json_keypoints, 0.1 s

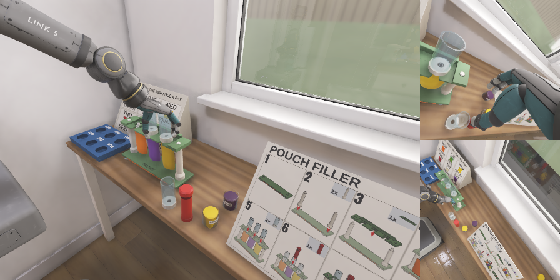R 474 -160 247, -2 1 -100, 86 -52 -2, 58, tips 12 4 104, 18 75 106, 3 75 105. Base. Camera 146 -572 532, 70 51 -51, 61 -79 4
{"arm": {"points": [476.4, -161.3, 367.1, 440.9, -139.5, 248.0, 507.8, -179.8, 246.3], "thumb": [12.3, 3.9, 104.5], "index": [18.2, 74.6, 105.5], "middle": [3.1, 74.8, 105.3]}, "base": [0.0, 0.0, 0.000]}

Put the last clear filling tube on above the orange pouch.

{"arm": {"points": [461.4, -188.5, 317.0, 422.5, -182.7, 197.1, 499.9, -194.3, 197.0], "thumb": [12.5, 3.8, 104.5], "index": [18.2, 74.1, 105.5]}}
